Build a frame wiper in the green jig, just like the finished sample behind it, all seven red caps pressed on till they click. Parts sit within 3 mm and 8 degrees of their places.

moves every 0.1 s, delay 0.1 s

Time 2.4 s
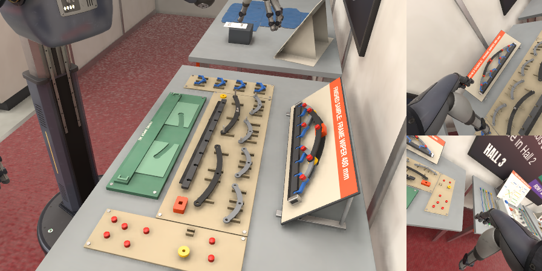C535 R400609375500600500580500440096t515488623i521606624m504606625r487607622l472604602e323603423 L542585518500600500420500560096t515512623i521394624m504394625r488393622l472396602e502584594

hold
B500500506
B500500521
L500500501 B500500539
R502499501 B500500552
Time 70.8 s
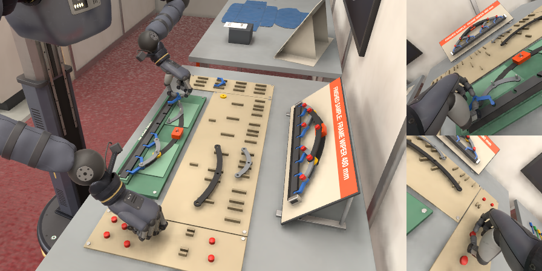C535 R470664382500600501598500481002t518534606i518557608m507545563r490543556l478542551e378575384 L482655524508598482405513530005t517468607i518441608m506455562r490457556l478458551e476593616

L500500500
hold
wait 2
L500500500501501504500
L501501499503502509500
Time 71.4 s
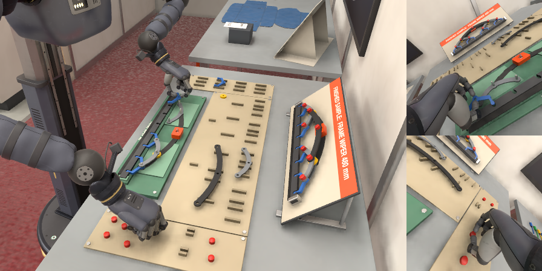C535 R470664382500600501598500481002t518534606i518557608m507545563r490543556l478542551e378575384 L481655524507598482405512530005t517468607i518441608m506455562r490457556l478458551e476593617

L503501499504502511500t500494497i502507496
L503501499504501510500
L501501500502501506500
L500502500
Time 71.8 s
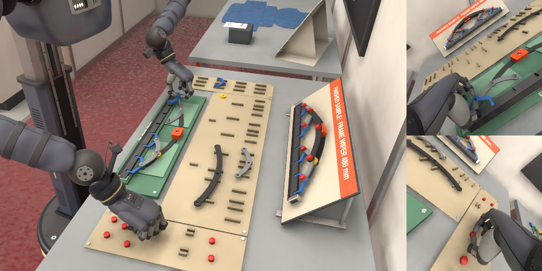C535 R470664382500600501598500481002t518534606i518557608m507545563r490543556l478542551e378575384 L482656524492599487405496532005t517468607i519441608m506455562r490457556l478458551e479590616

L500505500
L500506499
L501505500
L501503500
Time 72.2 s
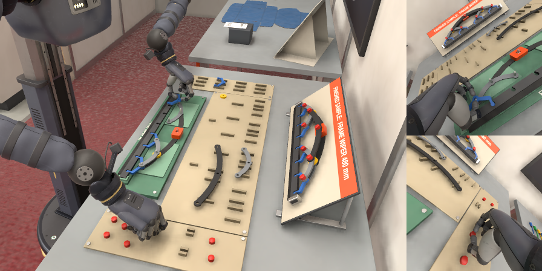C535 R470664382500600501598500481002t518534606i518557608m507545563r490543556l478542551e378575384 L482658524492599487406496533005t517468607i520441608m506455562r490457556l478458551e479590616

L500503500
L500504500
L500505500
L500506500
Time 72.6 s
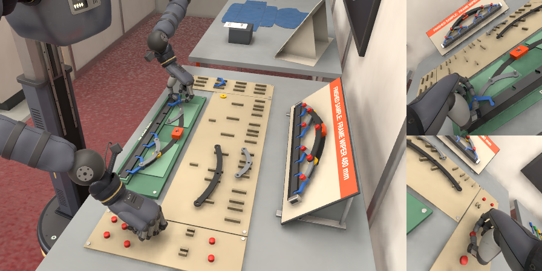C535 R470664382500600501598500481002t518534606i518557608m507545563r490543556l478542551e378575384 L482660524492599487406496533004t517467607i519441608m506455562r490457556l478458551e478591616

hold
L501502500
hold
hold
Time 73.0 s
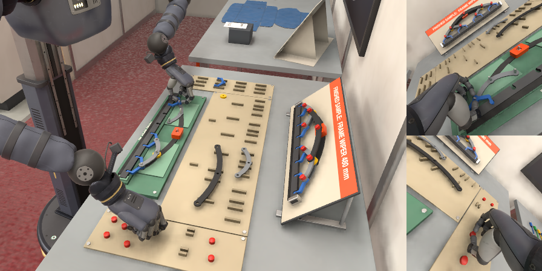C535 R470664382500600501598500481002t518534606i518557608m507545563r490543556l478542551e378575384 L482661524491599487406496533004t517467606i519441608m506455562r490457556l478458551e478591616

L500495499
L500491500500499500500
L501494500500498500500
L501498501500497500500
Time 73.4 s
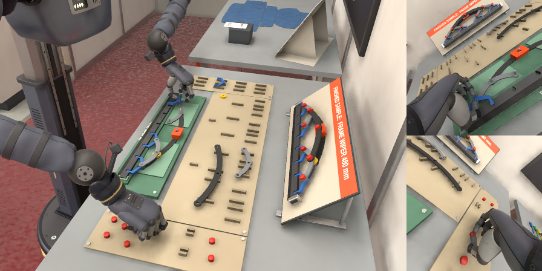C535 R470664382500600501598500481002t518534606i518557608m507545563r490543556l478542551e378575384 L482658524492599487405496532005t517467607i520441608m506455562r490457556l478458551e478591616

L500501501
hold
L500502500t501494497i500507497
L500503499
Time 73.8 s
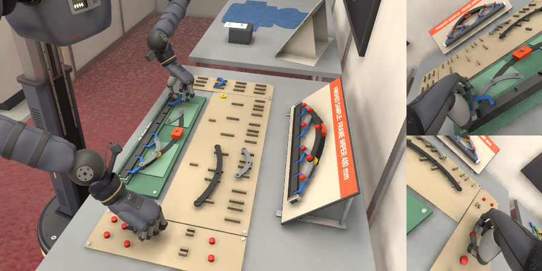C535 R470664382500600501598500481002t518534606i518557608m507545563r490543556l478542551e378575384 L482658524492599486405496529005t517467607i519441608m506455562r490457556l478458551e478591616

L500505500
L500506500
hold
hold
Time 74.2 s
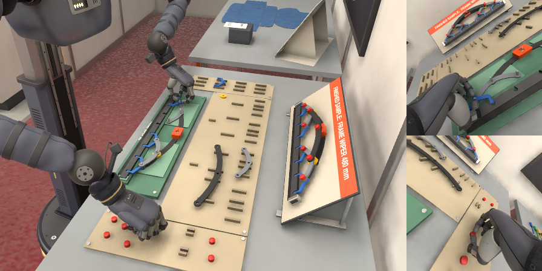C535 R470664382500600501598500481002t518534606i518557608m507545563r490543556l478542551e378575384 L482660524492599487405496530004t517467607i518441609m506455562r490457556l478458551e478592616

L500501500
hold
L500500500
L500496500
